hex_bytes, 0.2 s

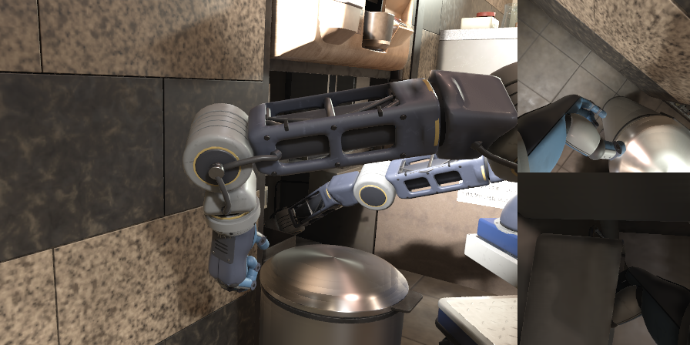R -35 544 1344, -21 74 64, -97 -7 -24, 16, tips 14 20 104, 13 59 105, 5 38 52, -9 36 47. L -1 248 579, 48 48 74, 40 -87 30, 31, tips 12 -9 104, 12 -70 105, 5 -37 62, -9 -34 55. Camera 680, 1 20 98, 100 -3 0

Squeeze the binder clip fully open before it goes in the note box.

800800800800800800AAC7FD7828027F58718018007F38348007F982F8008008008008008009BB800800800800800800800800800800800800
